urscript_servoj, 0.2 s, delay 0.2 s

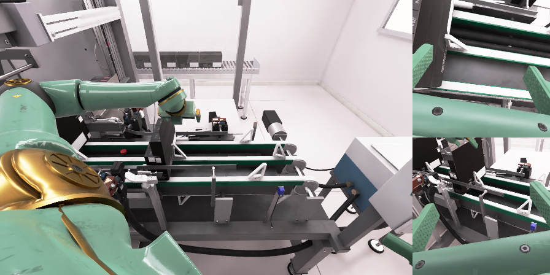R joints 29 39 -22 125 -100 66 -55, 389 -67 1331, 17 97 -19, 98 -16 8, 110. L joints 30 89 -36 120 -160 89 54, 419 517 1224, 48 42 -77, 66 -75 0, 110. Torso joints 543. Camera 81 61 1591, 55 54 -63, 70 -71 0
servoj([0.5064, 0.6796, -0.3782, 2.1793, -1.7487, 1.1465, -0.9575]) # right
rq_move(0) # right
servoj([0.5230, 1.5488, -0.6247, 2.1027, -2.7866, 1.5597, 0.9399]) # left
rq_move(0) # left
set_torso([0.543])

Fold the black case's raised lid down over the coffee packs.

servoj([0.4977, 0.6791, -0.3790, 2.1762, -1.7461, 1.1435, -0.9681]) # right
servoj([0.7334, 1.5018, -0.8647, 2.0563, -2.8647, 1.5693, 0.9796]) # left
set_torso([0.546])
